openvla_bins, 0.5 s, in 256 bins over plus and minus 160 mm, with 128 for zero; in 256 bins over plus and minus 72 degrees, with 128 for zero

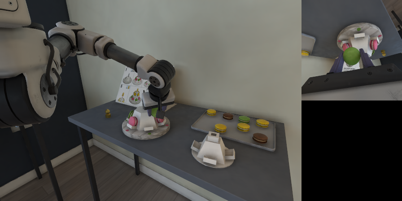R 23 46 629, -3 55 84, -97 19 -17, 47. Base. Camera 1225, -5 -94 -32

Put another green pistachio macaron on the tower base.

108 148 155 130 129 136 96 128 128 128
